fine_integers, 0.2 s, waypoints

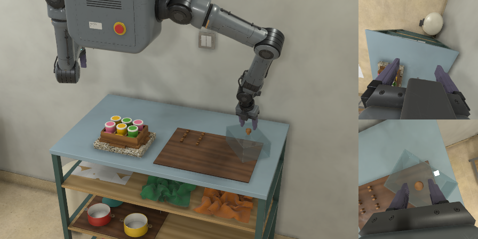R 355 -461 140, 34 -6 -94, -18 -98 0, 50. L 386 417 278, 1 -1 -100, 100 3 1, 94. Base. Camera -1598 -791 1288, 82 28 -50, 32 -95 0
35457,-46085,13967,30486,-2801,5473,5023,38579,41663,27751,21772,22511,-31,9400,0,0,0

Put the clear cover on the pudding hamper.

35550,-46053,12167,30487,-2787,5490,5023,38592,41633,27760,21770,22509,-35,9400,0,16,-1
